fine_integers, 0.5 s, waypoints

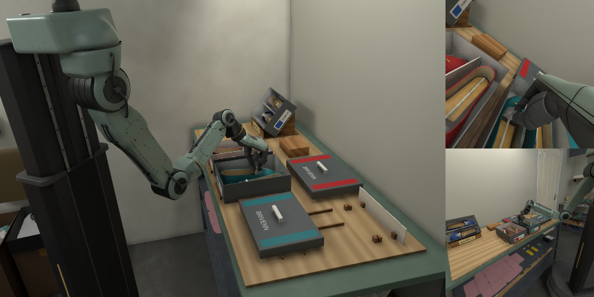R 276 575 78, 0 1 -100, 86 52 0, 0, tips 19 46 149, 22 67 151, 8 53 78, -13 50 69. Base. Camera 732 -659 767, -40 82 -41, 91 41 -7
27609,57484,7847,-15400,-27303,-94,0,1943,4593,14939,2205,6704,15100,789,5343,7827,-1349,5011,6943,0,0,0

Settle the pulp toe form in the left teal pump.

27612,57486,7837,-15400,-27303,-87,8,1936,4154,14906,2140,7157,15054,789,5349,7823,-1345,4936,6993,-1,0,1
